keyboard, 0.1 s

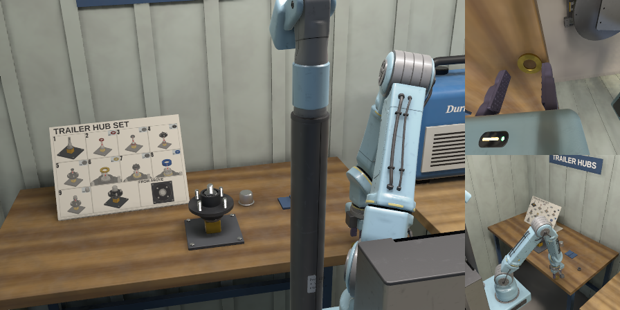R 319 765 1156, 0 100 0, 16 0 -99, 50. Base. Camera 791, -2 39 92, 100 4 0

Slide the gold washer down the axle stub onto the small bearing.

> d1 f4
